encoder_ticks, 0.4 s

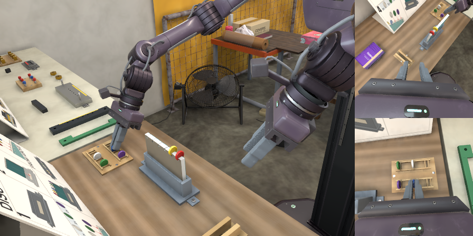R joints 40 40 -44 66 -43 -31 -110, 667 -303 888, 52 6 -85, 11 -99 0, 5. L joints 70 53 -72 107 -62 -12 -92, 546 123 1059, 36 -39 -84, -74 -68 0, 30. Torso joints 838. Base. Camera 870 437 1402, -43 -75 -51, -84 53 -7
2502,2499,1549,2802,1560,1695,796,5,2849,2654,1224,3263,1345,1914,1001,30,838,0,0,2048

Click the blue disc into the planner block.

2501,2508,1590,2856,1503,1657,828,0,2849,2655,1224,3264,1345,1914,1002,30,837,0,0,2048
